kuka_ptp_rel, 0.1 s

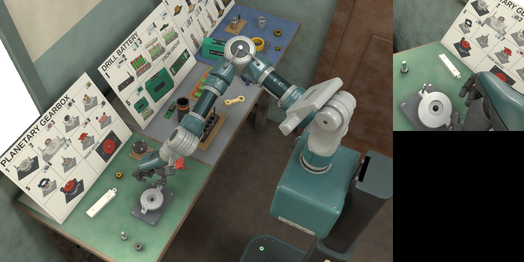R joints 105 18 -111 109 -122 52 -88, 502 129 86, -6 20 -98, 95 32 0, 16, tips 17 25 107, 17 70 108, 6 43 74, -10 40 66, -21 39 60. Torso joints 668. Base. Camera 48 621 1265, 29 -51 -81, -88 -47 -2

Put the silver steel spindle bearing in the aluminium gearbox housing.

PTP_REL {A1 0.04, A2 0.91, A3 -0.04, A4 0.79, A5 -0.78, A6 2.61, A7 3.57}
GRIP(26.3)
SET_thumb({thumb_x -0.2, thumb_y -1.4, thumb_z 0.7})
